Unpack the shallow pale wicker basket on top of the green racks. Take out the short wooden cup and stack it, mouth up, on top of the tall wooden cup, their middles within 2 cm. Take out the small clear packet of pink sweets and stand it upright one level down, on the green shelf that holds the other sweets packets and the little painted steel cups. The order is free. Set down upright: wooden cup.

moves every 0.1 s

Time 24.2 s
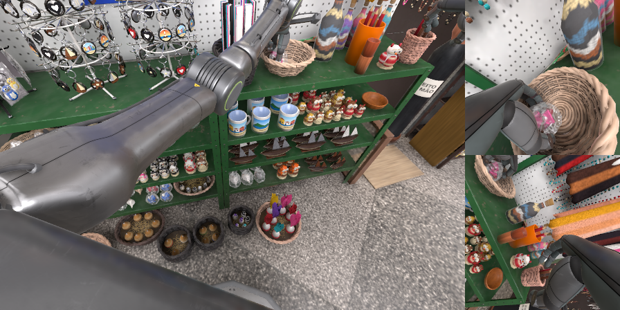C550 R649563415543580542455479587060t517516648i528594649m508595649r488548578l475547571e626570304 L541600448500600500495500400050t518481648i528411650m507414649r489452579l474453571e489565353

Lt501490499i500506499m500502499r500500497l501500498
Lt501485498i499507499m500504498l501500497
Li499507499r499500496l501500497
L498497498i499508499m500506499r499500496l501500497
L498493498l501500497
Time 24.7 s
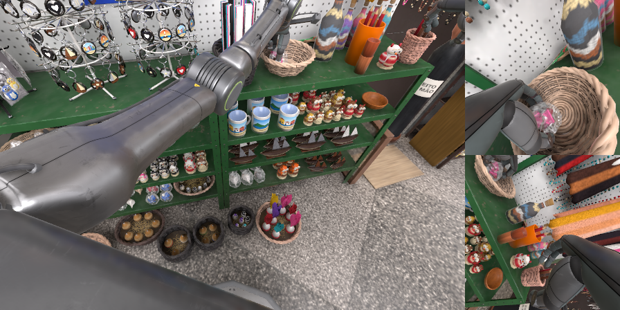C550 R649563415543580542455479587060t517516648i528594649m508595649r488548578l475547571e626570304 L541600448500600500495500400047t518478648i528412649m508414649r488452574l475453567e489565353

L498489498r500500497l500500497
L498484498r500499497l500500497
L498481498
L498478498t502486498r500499497l500499497
L498480498
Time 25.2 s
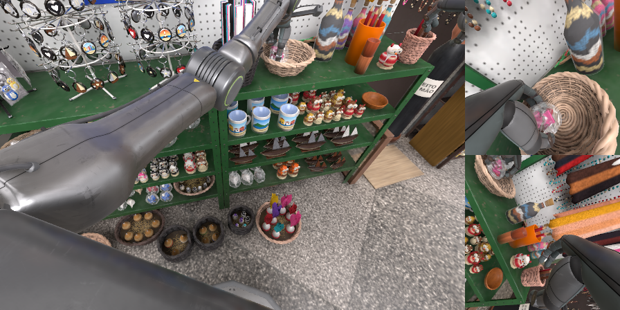C550 R649563415543580542455479587060t517516648i528594649m508595649r488548578l475547571e626570304 L541595448500600500495500400047t518479648i528412649m508415649r488451570l475453563e490562354

L498486497r500499497
Ll500499499
hold
Lr499498499l500499499
hold
L498498498
L499493497
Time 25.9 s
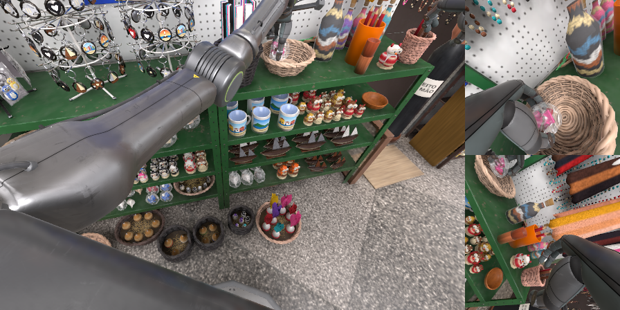C550 R649563415543580542455479587060t517516648i528594649m508595649r488548578l475547571e626570304 L541591448500600500495500400047t518479648i528412649m508415649r488449567l474451561e490560354

L499486494
L501478486501500501500
L502475477502500502500
L503476466502500503500
L501478458502499502500
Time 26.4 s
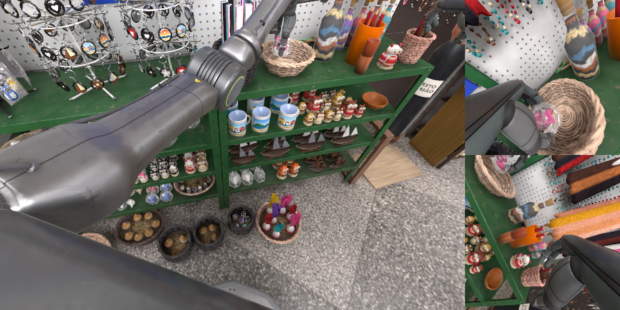C550 R649563415543580542455479587060t517516648i528594649m508595649r488548578l475547571e626570304 L542584443499600502495502400047t518479648i528412649m508415649r488449567l474451561e490563353

L499482451502499502500
L496488445503498502500
L493494441503499502500
L489502438504499502500
L485509436504499501500
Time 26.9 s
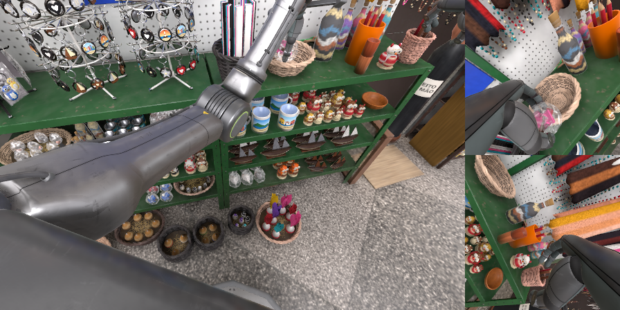C550 R649563415543580542455479587060t517516648i528594649m508595649r488548578l475547571e626570304 L540580422497600507497507400047t518479648i528412649m508415649r488449567l474451561e493582345

L479518436504499501500
L473525438504499500500
L466531444
L459534450501499499500
L453537458500499498500
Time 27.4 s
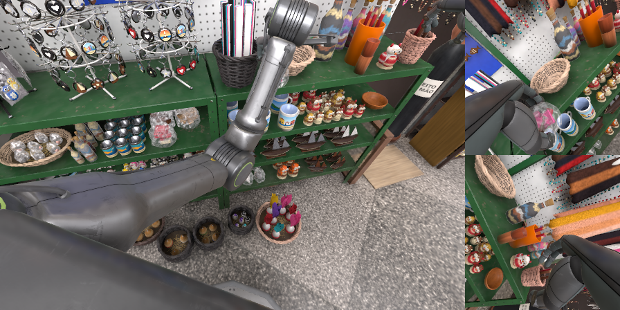C550 R649563416543580542455479587060t517516648i528594649m508595649r488548578l475547571e626570304 L530589398497599514498514401047t518479648i528412649m508415649r488449567l474451561e496607328

L449538463500500497500
L447540468499500497500
L445540472499500497500
L443541476499500496500
L441541479500500495500
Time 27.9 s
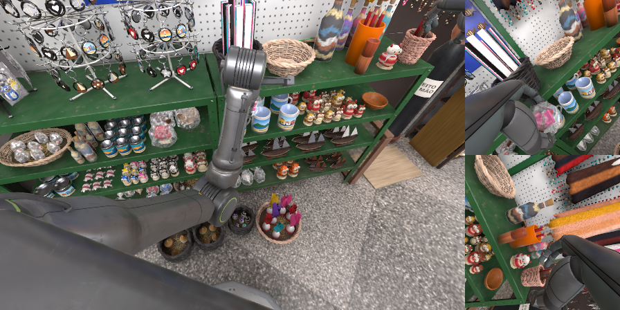C550 R649563416543580542455479587060t517516648i528594649m508595649r488548578l475547571e626570304 L510605386503599514498514401047t518479648i528412649m508415649r488449567l474451561e485627315

L441541482500500495500
L440540484500500495500
L440540485501501495500
L440539487501501495500
L440539489502501495500
